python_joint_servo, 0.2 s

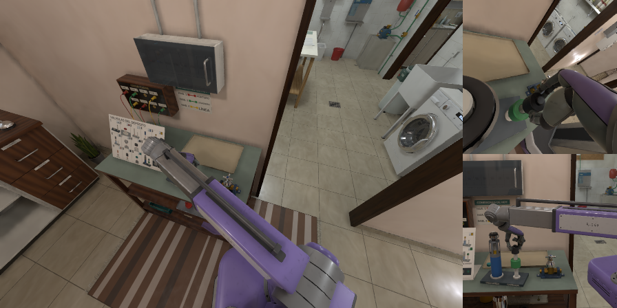R joints -52 91 180 -32 -111 118, 501 425 200, 0 0 -100, 31 -95 0, 34, tips 15 22 122, 24 71 123, 6 70 122, -7 29 64, -16 31 56. Torso joints 661. Base. Head 4 49. Camera 33 179 863, 65 4 -76, 7 -100 0
arm.servo_j([-0.916, 1.593, 0.180, -0.560, -1.937, 2.057])
arm.gripper.move(0.034)
arm.move_thumb(0.015, 0.022, 0.122)
arm.move_index(0.024, 0.071, 0.123)
arm.move_middle(0.006, 0.070, 0.122)
arm.move_ring(-0.007, 0.029, 0.064)
arm.move_little(-0.016, 0.031, 0.056)
torso.move(0.661)
base.move(0.000, 0.000, 0.000)
head.move(0.068, 0.856)

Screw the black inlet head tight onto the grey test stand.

arm.servo_j([-0.916, 1.593, 0.181, -0.560, -1.939, 2.058])
arm.gripper.move(0.038)
arm.move_thumb(0.015, 0.020, 0.122)
arm.move_index(0.024, 0.073, 0.123)
arm.move_middle(0.006, 0.072, 0.122)
arm.move_little(-0.016, 0.031, 0.058)
